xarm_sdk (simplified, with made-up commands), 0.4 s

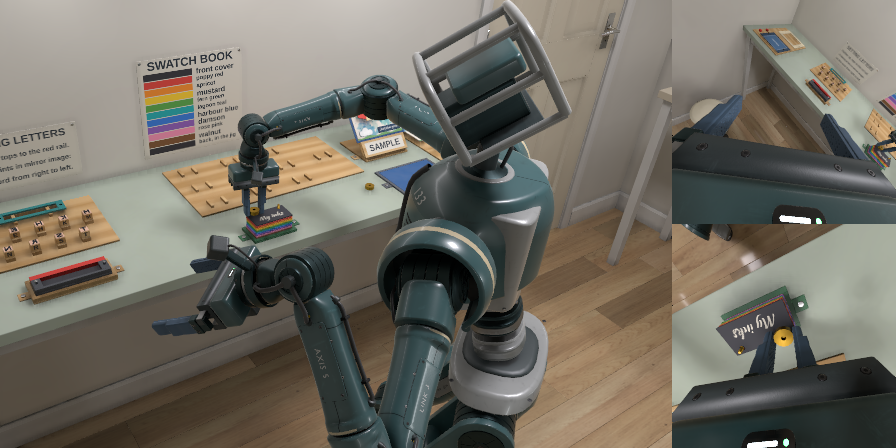R 561 -181 64, 0 0 -100, 71 71 0, 25. L 367 429 315, 88 0 -48, 9 -98 17, 110. Base. Camera -64 1063 934, 26 -80 -54, -93 -36 7
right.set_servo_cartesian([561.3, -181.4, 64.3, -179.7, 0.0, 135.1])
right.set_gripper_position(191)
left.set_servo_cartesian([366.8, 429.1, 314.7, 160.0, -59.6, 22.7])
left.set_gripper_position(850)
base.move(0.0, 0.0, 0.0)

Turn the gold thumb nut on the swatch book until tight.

right.set_servo_cartesian([561.3, -181.5, 62.3, -179.4, 0.4, 95.4])
right.set_gripper_position(90)
left.set_servo_cartesian([366.9, 429.2, 314.5, 160.0, -59.6, 22.7])
base.move(0.1, 0.0, 0.0)
